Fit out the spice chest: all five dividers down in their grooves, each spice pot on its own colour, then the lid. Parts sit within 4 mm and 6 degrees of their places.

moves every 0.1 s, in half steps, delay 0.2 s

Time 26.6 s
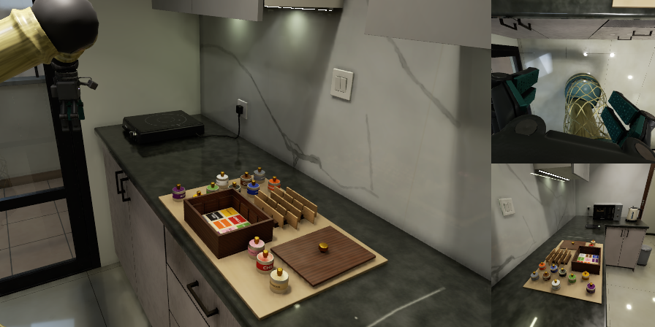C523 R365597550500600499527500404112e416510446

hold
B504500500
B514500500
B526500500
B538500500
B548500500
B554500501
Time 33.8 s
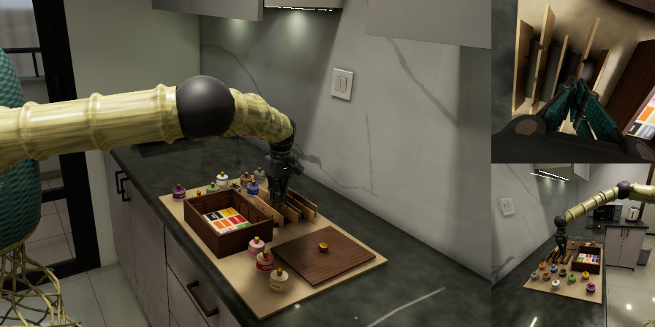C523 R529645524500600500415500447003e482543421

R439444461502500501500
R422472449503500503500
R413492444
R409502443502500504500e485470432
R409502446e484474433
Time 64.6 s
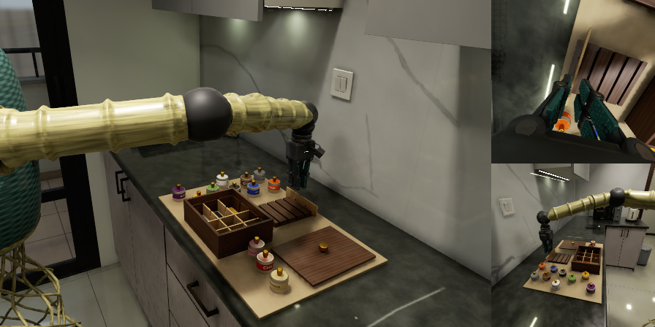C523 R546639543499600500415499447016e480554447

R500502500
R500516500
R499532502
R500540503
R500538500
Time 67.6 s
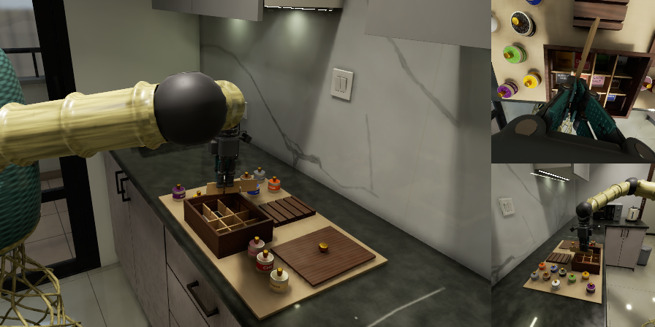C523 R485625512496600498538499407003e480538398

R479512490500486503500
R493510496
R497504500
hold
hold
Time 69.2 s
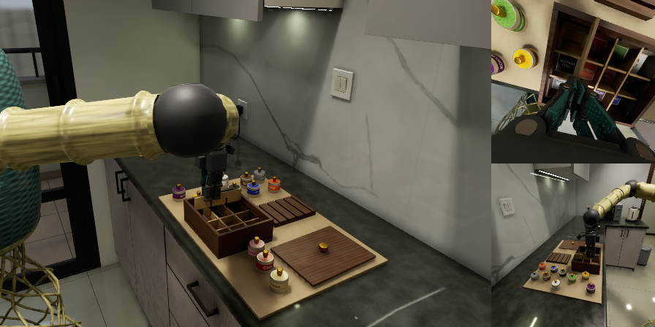C523 R478635508496600497553499415003e481542395

R499528502
R499516502
hold
hold
hold
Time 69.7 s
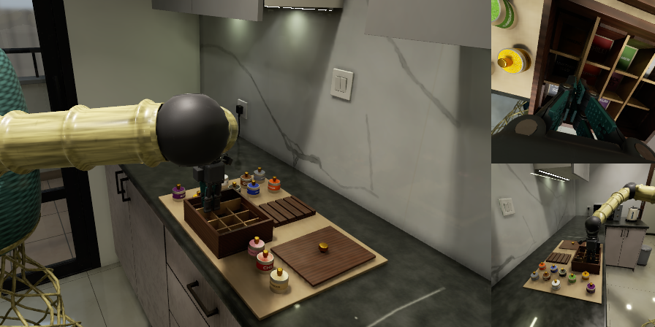C523 R477643508499600499553500415003e481545395

R500512500
R500522500
R500522500
R500512500
hold
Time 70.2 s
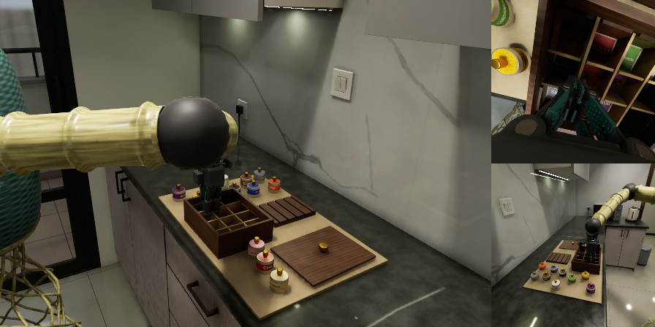C523 R477646508499600499553500415003e482547395

R499500502500500500510
hold
R500500500
hold
R500496500
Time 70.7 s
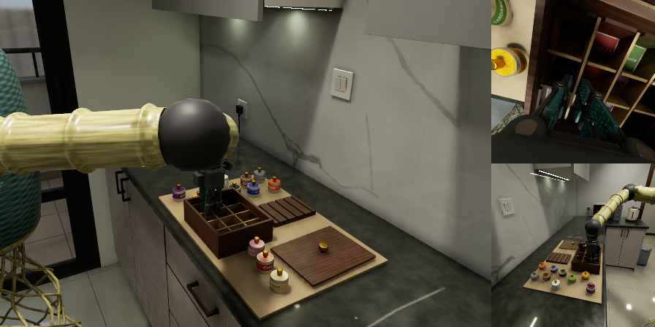C523 R477647508499600499553500415016e482548396

R500476500e498494493
R497454503
R487436521
R476434543
R467454572
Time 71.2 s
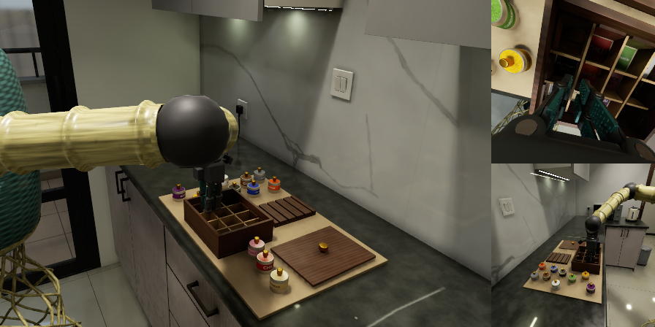C523 R477642508499600499553500415016e481546394

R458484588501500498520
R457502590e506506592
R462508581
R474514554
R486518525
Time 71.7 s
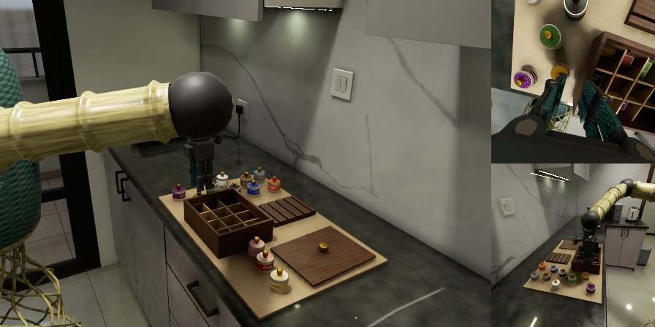C523 R468633529500600500553500415037e482540412

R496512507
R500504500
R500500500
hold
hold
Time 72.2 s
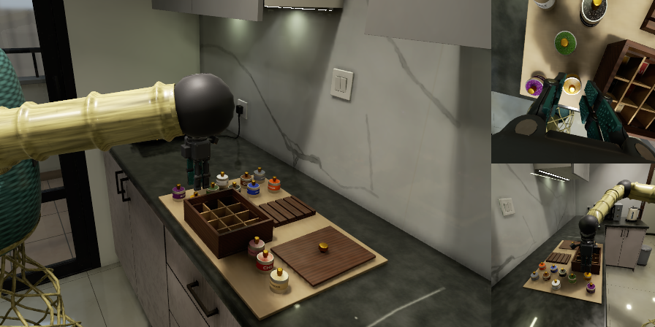C523 R465636534500600500553500415036e482542421

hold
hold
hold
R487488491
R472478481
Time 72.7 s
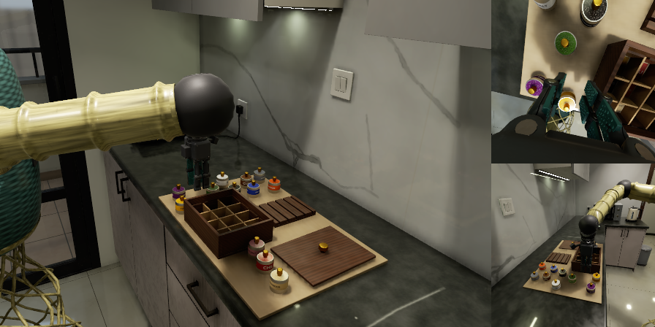C523 R465636534500600500553500415036e482542421

R451484468
R437500459
R454514468
R479518485
R493512496
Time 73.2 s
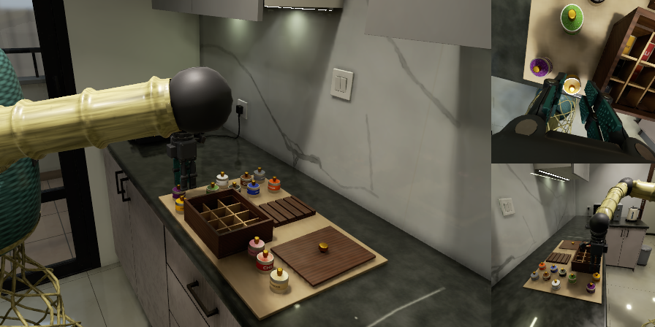C523 R454634527500600500553500415036e482539416

hold
hold
hold
R500514500500500500492
R500528500
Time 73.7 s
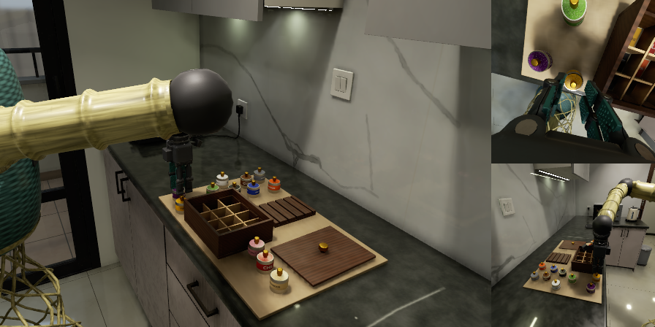C523 R453636526500600500553500415036e482540416

R500534500
R500530500
R500522500e503520503
R499512502
hold
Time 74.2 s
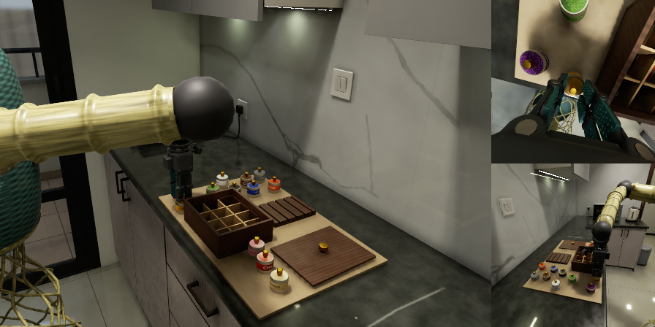C523 R453643526500600500553500415028e483543417

hold
R498500499500500500472
hold
hold
hold
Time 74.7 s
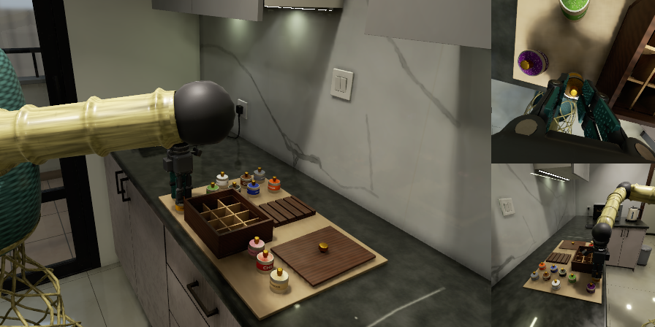C523 R452644526500600500553500415027e483545417

R500496500
R500472500
R500444500
R504416501
R516404500
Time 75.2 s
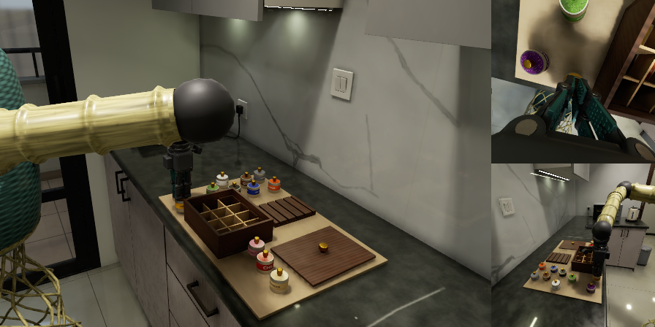C523 R453640526500600500553500415008e483544416

R548420499
R582450497e496490470
R605476495e501508474
R610494494e503514481
R606502496498500499500e503516490
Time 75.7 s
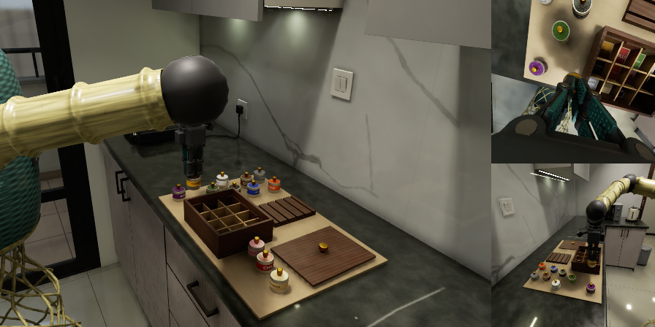C523 R465621525500600500553500415008e480534410

R598506497
R569510499
R538514499
R513510500
hold
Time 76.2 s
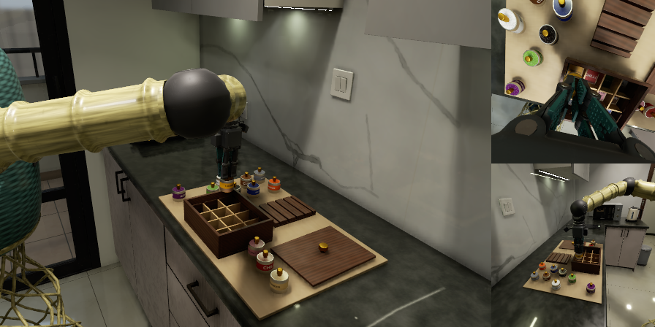C523 R489622524499600499553500415008e481538407

R499500502
hold
hold
hold
R498516499
R500534500
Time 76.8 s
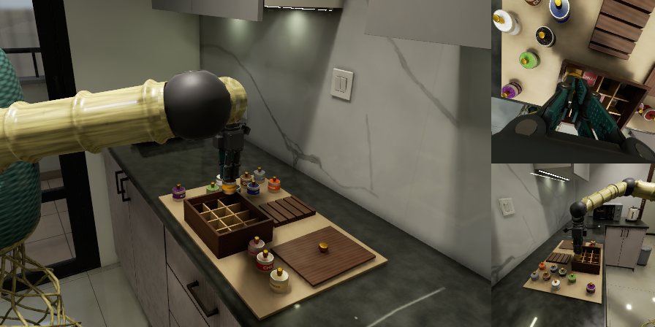C523 R490624524500600499553499415008e481539407

R500548500
R500554500
R498556499
R500552500
R500540500
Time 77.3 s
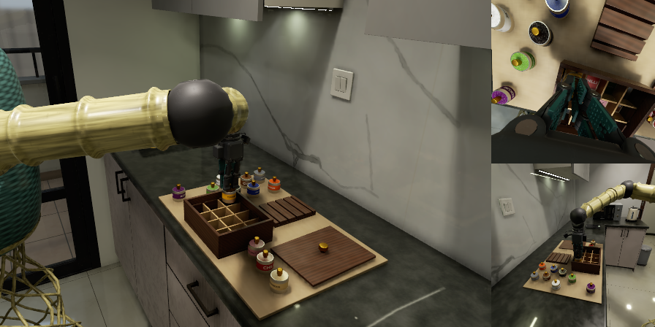C523 R490633524500600499553499415008e482543408

R500524500
R500508500
hold
hold
hold
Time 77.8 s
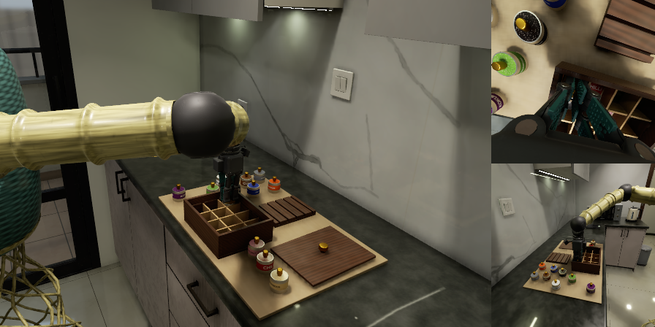C523 R490642524500600499553500415008e483548409

R499502502500500500510
hold
hold
hold
R500494500
R498476499
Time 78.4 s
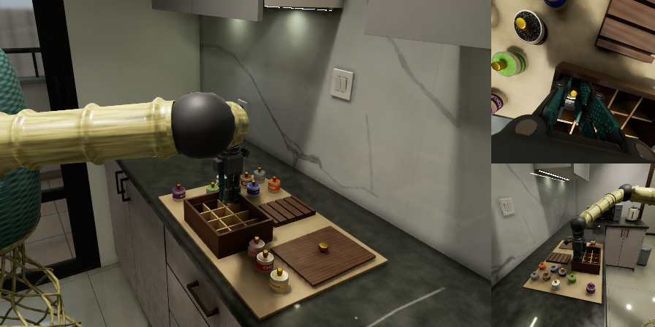C523 R490643524500600499553500415018e483548410

R500456503
R502454523
R504464548
R506480579
R509492600500500500518
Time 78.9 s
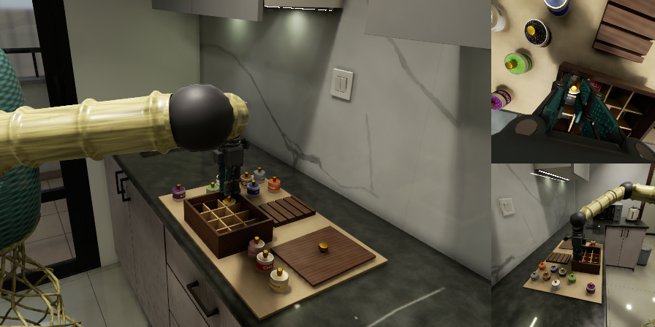C523 R491635525500600500553500415018e483544410

R508504602
R507510590
R505514562
R502516531
R502512510
